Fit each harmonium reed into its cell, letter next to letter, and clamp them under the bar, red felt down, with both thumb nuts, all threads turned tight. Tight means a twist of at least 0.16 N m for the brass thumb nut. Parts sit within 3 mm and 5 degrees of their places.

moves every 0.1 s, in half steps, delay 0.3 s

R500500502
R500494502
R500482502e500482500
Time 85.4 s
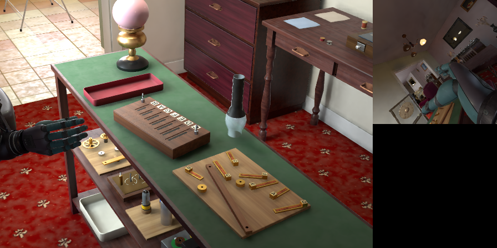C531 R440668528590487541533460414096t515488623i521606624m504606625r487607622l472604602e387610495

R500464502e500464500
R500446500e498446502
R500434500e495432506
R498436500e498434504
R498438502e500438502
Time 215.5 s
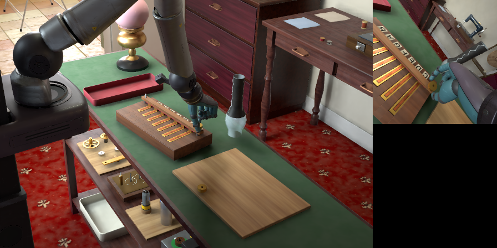C531 R517718612500600500557500582012t500527625i529564625m506544573r490541565l479540559e488584561

Rt511506500i495492498
Ri495493497
Rt510506499i494493497
Rt511506498i494493496
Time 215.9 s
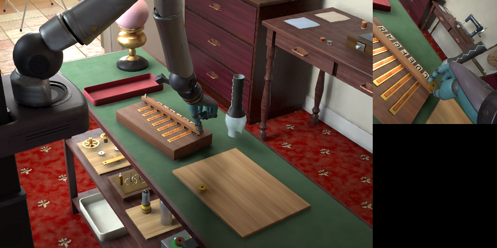C531 R517718612500600500557500582000t501535624i529557625m506544573r490541565l479540559e488584561

Rt512507497i494493496
Rt512508497i494492496
Rt512509497i494491497
Rt512511497i495490497
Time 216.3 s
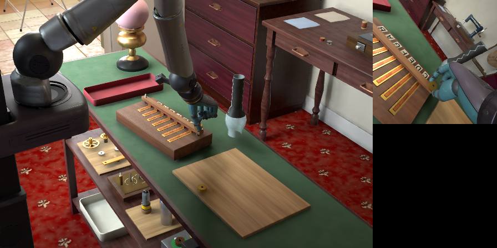C531 R517718612500600500557500582005t504532624i525560625m506544573r490541565l479540559e488584561

Ri497490497
Rt504498500i497502500
Rt502495500i499505500
Rt501495500i500506500
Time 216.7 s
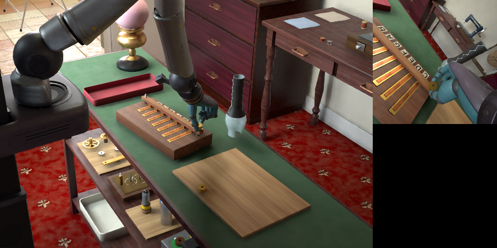C531 R517718612501600500557500582010t512528624i517563625m506544573r490541565l479540559e488584561

Rt496497500i504504500
Rt489501500i510499500
Rt485506500i514494500
Rt486508500i513492500
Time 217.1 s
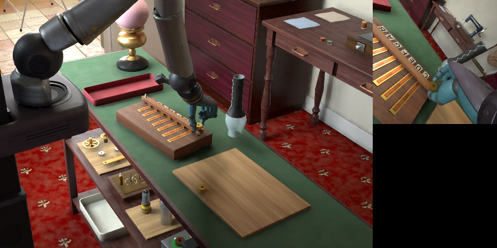C531 R517718612500600500557500582017t515524624i516568625m506544573r490541565l479540559e488584561

Rt494509499i505492499
Rt504511499i498490498
Rt510513499i493487497
Rt511508500i494490498
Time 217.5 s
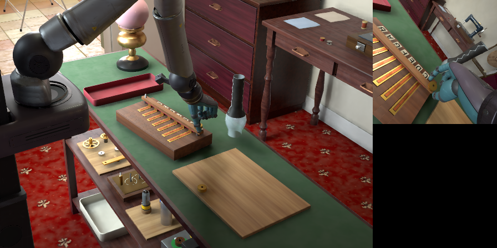C531 R517718612500600500557500582007t498530624i532561625m506544573r490541565l479540559e488584561

hold
Rt511506499i495492497
Rt511507498i494492496
Rt512507498i493492496
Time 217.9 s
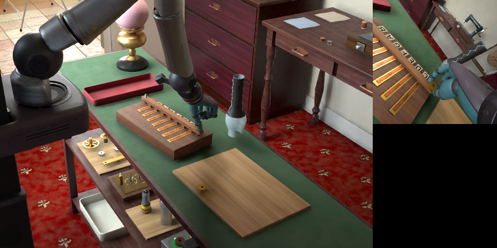C531 R517718612501600500557500582002t501534624i528558626m506544573r490541565l479540559e488584561

Rt512508497i492492495
Rt512509497
Rt511511496i495490496
Ri496489497
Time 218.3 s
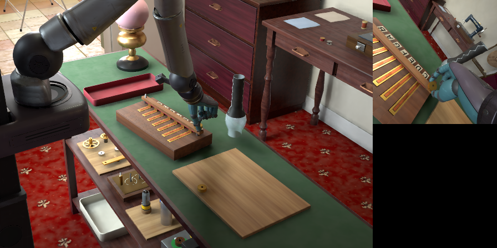C531 R517718612501600500557500582006t506531624i524561625m506544573r490541565l479540559e488584561

Rt503498500i496502500
Rt501496500i498504500
Rt501494500i500506500
Rt498496500i503504500
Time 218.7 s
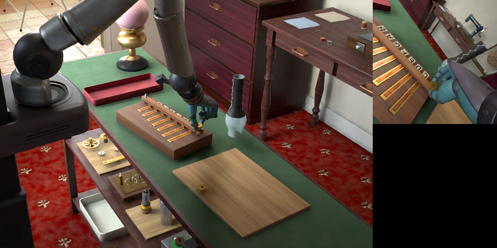C531 R517718612500600500557500582010t514529624i515564625m506544573r490541565l479540559e488584561

Rt492499500i508501500
Rt486504500i513496500
Rt485507500i514493500
Rt491508500i509492500
